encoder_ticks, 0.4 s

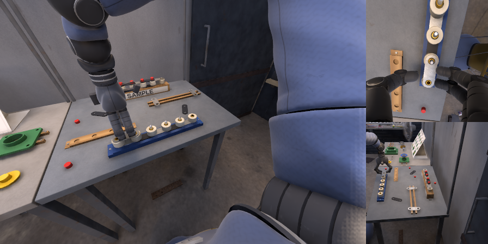R joints 139 22 -108 128 -62 35 14, 514 10 80, 1 1 -100, -100 -7 -1, 34, tips 0 -29 159, 15 28 160, -15 28 160. Torso joints 409. Base. Camera 131 -39 385, 69 -33 -64, -43 -90 0
3629,2296,821,3505,1344,2450,2207,34,0,-29,159,15,28,160,-15,28,160,409,0,0,2048

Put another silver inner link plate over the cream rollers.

3644,2328,726,3431,1333,2459,1770,34,0,-30,159,15,28,160,-15,28,160,409,0,0,2048
